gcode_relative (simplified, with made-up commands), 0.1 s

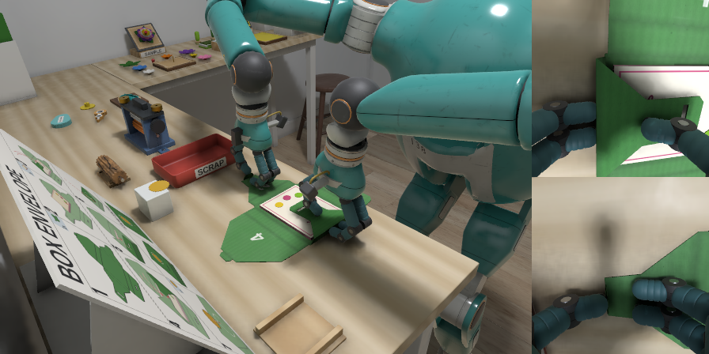R 444 -240 4, 1 -12 -99, 1 99 -11, 19, tips 0 -19 129, 12 17 130, -12 17 130. L 450 -25 9, 1 -20 -98, -1 -98 20, 33, tips 0 25 128, 12 -25 130, -12 -25 130. Base. Camera 844 329 436, -52 -68 -53, -77 64 -7

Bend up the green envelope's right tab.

T1 G91 G1 X0.0 Y1.6 Z-0.3 A1.8 B0.0 C0.0 S17.5
T2 G91 G1 X0.0 Y0.0 Z0.0 A0.0 B0.0 C0.0 S29.1
T2 M100 (thumb) 0.0 -1.9 -1.1
T2 M100 (index) 0.0 1.0 -1.0
T2 M100 (middle) 0.0 1.0 -1.0
